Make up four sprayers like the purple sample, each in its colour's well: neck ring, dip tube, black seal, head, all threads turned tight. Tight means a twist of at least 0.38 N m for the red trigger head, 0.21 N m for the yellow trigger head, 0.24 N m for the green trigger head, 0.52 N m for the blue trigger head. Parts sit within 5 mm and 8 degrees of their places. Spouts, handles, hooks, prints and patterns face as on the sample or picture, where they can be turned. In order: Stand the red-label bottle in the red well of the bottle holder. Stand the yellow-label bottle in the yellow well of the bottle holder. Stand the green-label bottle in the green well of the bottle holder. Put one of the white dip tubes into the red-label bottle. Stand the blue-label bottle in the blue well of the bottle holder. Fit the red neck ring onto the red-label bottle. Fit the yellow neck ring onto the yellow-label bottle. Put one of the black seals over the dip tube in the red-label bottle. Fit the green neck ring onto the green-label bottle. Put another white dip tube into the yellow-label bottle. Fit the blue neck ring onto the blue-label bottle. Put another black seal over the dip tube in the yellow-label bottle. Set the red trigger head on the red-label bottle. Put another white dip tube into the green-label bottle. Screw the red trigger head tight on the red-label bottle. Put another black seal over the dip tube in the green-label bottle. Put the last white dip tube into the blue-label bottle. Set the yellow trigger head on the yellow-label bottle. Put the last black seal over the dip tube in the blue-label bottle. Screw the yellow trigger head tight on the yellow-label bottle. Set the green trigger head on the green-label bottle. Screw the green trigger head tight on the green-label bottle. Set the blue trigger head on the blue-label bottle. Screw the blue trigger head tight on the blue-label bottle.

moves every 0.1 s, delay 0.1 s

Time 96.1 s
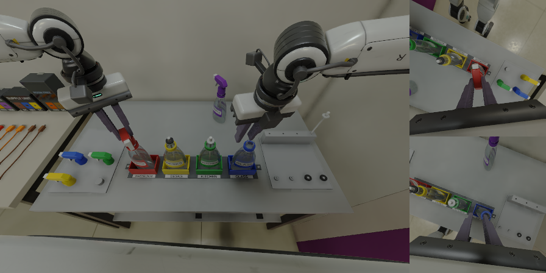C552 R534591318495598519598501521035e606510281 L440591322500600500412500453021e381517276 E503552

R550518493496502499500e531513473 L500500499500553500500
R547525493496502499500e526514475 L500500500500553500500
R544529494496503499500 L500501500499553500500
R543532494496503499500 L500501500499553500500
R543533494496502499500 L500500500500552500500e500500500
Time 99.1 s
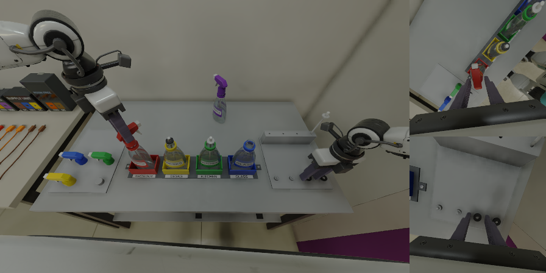C552 R602640308500600500600500509042e633535252 L441591321500600500573500432040e380524277 E503552

L500482500500485500527
L500481500500482500500
L500487500500479500500e502492500
L500493500499467500500e502492500
L500498500499455500500e501495500
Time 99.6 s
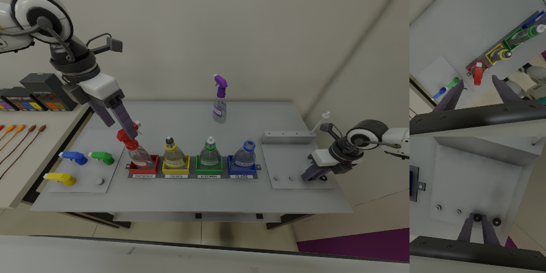C552 R602641309500600500600500509024e633535252 L440584322500600500589500455088e380521276 E503552

L500500500500449500500
R500499500 L500500500500447500500
R499493500 L500500500500447500500
R498485500 L500500500500448500500e501495499
R489474501 L500500499500448500500
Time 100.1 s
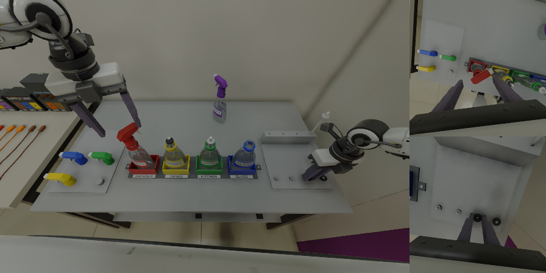C552 R602639309500600500600500509024e633535251 L440584322500600500589500546088e381520276 E503552

R478466503 L500500499500448500500
R468465504 L500500500500448500500e500496499
R460468505 L500500501500448500500
R456470506 L500500501500447500500
R456470506 L500501500500447500500e499497498
